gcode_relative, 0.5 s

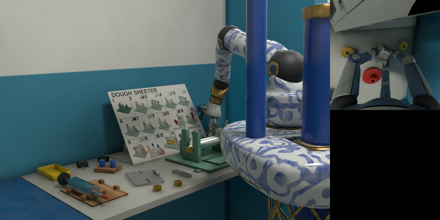R 684 77 35, 18 29 -94, 98 -6 17, 22, tips 0 -25 150, 13 10 150, -12 10 150. Base. Camera -976 555 407, 97 -17 -15, -18 -98 -3

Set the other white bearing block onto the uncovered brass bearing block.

G91 G1 X-67.4 Y-11.2 Z71.5 A0.0 B-0.3 C-7.1 S6.9
